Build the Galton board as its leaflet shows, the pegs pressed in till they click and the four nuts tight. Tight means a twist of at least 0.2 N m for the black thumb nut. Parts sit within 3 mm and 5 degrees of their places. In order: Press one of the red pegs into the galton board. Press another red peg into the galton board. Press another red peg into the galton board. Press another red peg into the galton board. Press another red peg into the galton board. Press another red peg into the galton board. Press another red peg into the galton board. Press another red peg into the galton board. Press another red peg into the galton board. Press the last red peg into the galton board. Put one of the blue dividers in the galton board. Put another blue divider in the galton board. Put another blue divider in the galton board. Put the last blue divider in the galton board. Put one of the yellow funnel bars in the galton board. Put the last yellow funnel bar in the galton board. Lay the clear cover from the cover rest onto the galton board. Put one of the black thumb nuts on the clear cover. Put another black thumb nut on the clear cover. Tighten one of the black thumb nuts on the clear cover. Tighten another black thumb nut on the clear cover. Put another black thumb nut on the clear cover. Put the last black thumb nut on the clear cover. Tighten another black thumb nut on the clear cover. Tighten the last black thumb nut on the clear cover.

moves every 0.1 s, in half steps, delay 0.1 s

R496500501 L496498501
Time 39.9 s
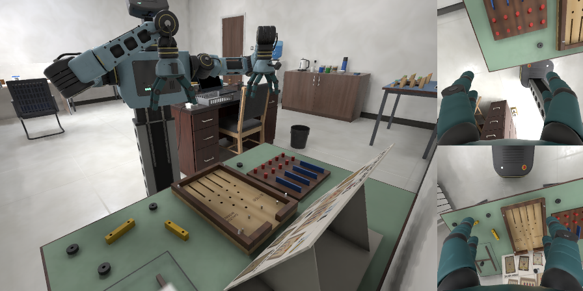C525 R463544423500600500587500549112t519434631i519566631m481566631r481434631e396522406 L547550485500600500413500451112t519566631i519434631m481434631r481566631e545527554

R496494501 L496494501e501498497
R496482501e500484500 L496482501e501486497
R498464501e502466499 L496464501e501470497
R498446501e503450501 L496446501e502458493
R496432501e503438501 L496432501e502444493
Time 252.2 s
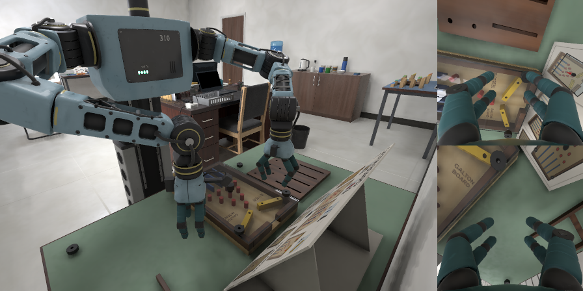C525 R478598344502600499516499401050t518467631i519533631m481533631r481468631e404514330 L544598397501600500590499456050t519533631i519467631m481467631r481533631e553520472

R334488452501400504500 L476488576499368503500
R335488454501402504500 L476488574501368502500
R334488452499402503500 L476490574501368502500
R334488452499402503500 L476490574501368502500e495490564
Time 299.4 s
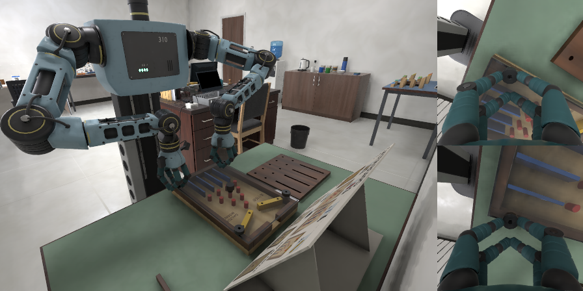C525 R461608399500600500582500443018t517483630i519518630m481505626r481495626e393546365 L502609436500600500592500460019t519517630i519482631m481496626r481506626e546521489

R493498505500542500500 L493498503500542500500
R495498504499532498500 L494498502500532500500
R498500501500494500500 L500498500500494500500
hold
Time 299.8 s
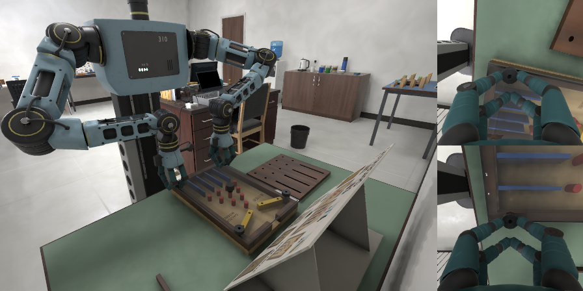C525 R461608400500600499567500425018t517483630i519518630m481505626r481495626e392547366 L501609436500600500580500440019t520517630i519482631m481496626r481506626e546520488

hold
Li501536479
L498498501i501536479
R498498501500504500500 Lt499478490i501536479r500480488
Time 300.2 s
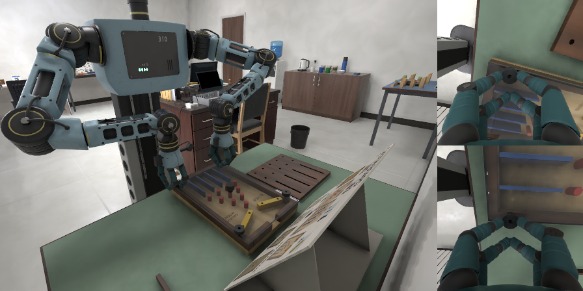C525 R461608400500600500572500431018t517483630i519518630m481505626r481495626e393547366 L502609436500600500585500447019t519517630i519482631m481496626r481506626e546520489

R497498503500516500500 Li502536479
R496498506499528498500 Li502535479m500519488
R497498508499538498500 Li502535479
R495498509501542497500 Li502535479
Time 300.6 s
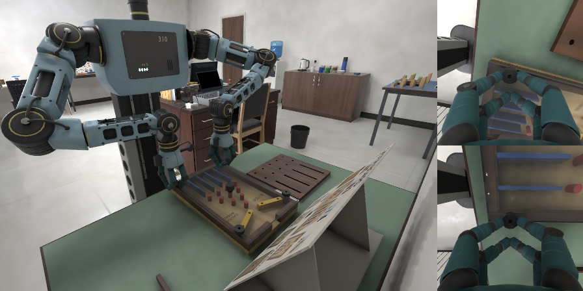C525 R461608400500600499566500425018t517483630i519518630m481505626r481495626e392548367 L502609436500600500585500447019t519517630i519482631m481496626r481506626e546520489

R495498509502544499500 Li502535479
R495498509500542500500 Li502535479
R497498508500536500500 Li502535479
R496498506500526500500 Li502535479
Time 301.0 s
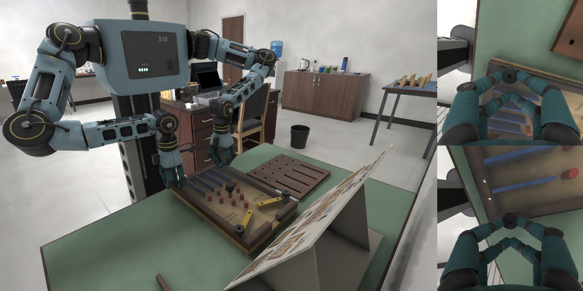C525 R460608401500600500547500412018t517483630i519518630m481505626r481495626e391550369 L502609436500600500585500447019t519517630i519482631m481496626r481506626e546520489

R498498505500520500500 Li502535479
R498500501500496500500 L498498501500500500500i502535479
Li502535479
Li502535479
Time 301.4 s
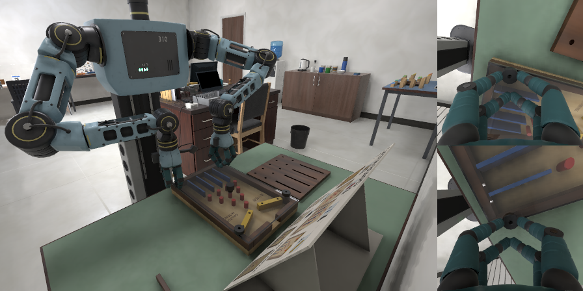C525 R460608401500600500542500409018t517483630i519518631m481505626r481495626e391550369 L502609436500600500585500447019t519517630i519482631m481496626r481506626e546520489

Li502535479
Li502535479
R498498501500504500500t502522490i499465479 L498498501500504500500i502535479
R497498503500516500500i499465479 L496498501500510500500i502535479
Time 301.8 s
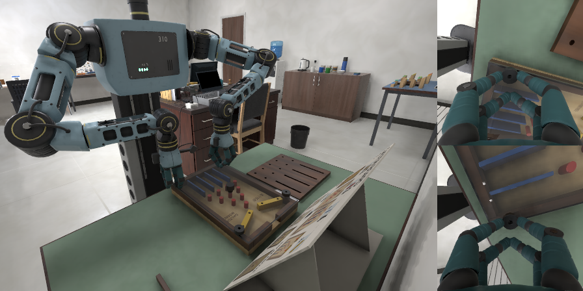C525 R460608401500600500544500410018t517483630i519518631m481505626r481495626e391550369 L502609436499600500585500447019t519517630i519482631m481496626r481506626e546520489

R496498506500526500500i499465479 L494498502501518497500i502535479
R498500505500524500500i498465479 L494498502501524497500i503535479
Ri498465479 L495498504499526498500i503535479
Ri498465479 L495498504500520500500i503535479
